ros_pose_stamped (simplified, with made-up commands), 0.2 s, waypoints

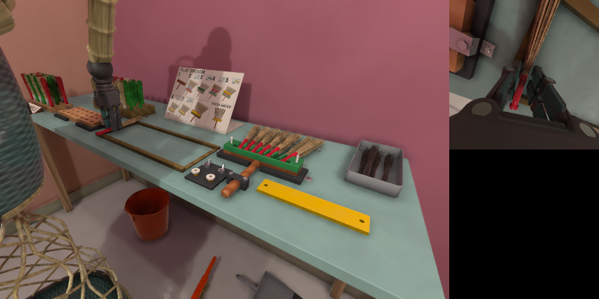R 455 245 35, 0 0 -100, 37 -93 0, 23. Base. Camera 175 -690 355, 65 62 -45, 70 -72 2
pose: {position: {x: 0.4550, y: 0.2452, z: 0.0346}, orientation: {x: 0.982, y: 0.190, z: 0.001, w: 0.001}}
gripper: {position: 0.0229}
base: {forward: 0.0000, left: 0.0000, turn_left: 0.000}

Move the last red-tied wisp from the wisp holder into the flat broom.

pose: {position: {x: 0.4551, y: 0.2448, z: 0.0347}, orientation: {x: 0.981, y: 0.194, z: 0.000, w: 0.002}}
gripper: {position: 0.0129}
